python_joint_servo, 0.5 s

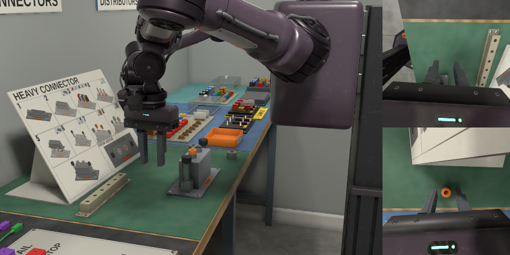R joints 97 26 -125 55 -61 32 30, 627 -246 31, -1 17 -98, 100 7 0, 37. L joints 126 55 -123 130 -76 13 -113, 371 216 132, 0 0 -100, 100 -8 0, 31. Torso joints 739. Base. Camera 11 1108 464, 28 -92 -26, -96 -29 0
right.servo_j([1.698, 0.456, -2.186, 0.953, -1.063, 0.559, 0.527])
right.gripper.move(0.037)
left.servo_j([2.196, 0.956, -2.139, 2.275, -1.318, 0.235, -1.976])
left.gripper.move(0.031)
torso.move(0.739)
base.move(0.000, 0.000, 0.000)

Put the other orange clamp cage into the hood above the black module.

right.servo_j([1.685, 0.453, -2.183, 0.947, -1.055, 0.553, 0.532])
